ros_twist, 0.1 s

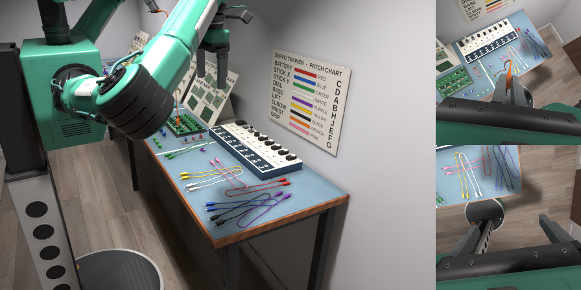R 374 -410 453, 0 0 -100, 0 -100 0, 110. L 370 29 594, 41 -34 -85, -64 -77 0, 10. Base. Camera 27 -1152 669, 40 80 -44, 90 -44 0

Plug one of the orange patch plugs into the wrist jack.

right_twist: {linear: {x: 0.000, y: 0.000, z: 0.000}, angular: {x: 0.00, y: 0.00, z: 0.00}}
right_gripper: {position: 0.110}
left_twist: {linear: {x: 0.000, y: 0.000, z: 0.000}, angular: {x: 0.00, y: 0.00, z: 0.00}}
left_gripper: {position: 0.000}
cmd_vel: {linear: {x: 0.000, y: 0.000}, angular: {z: 0.00}}
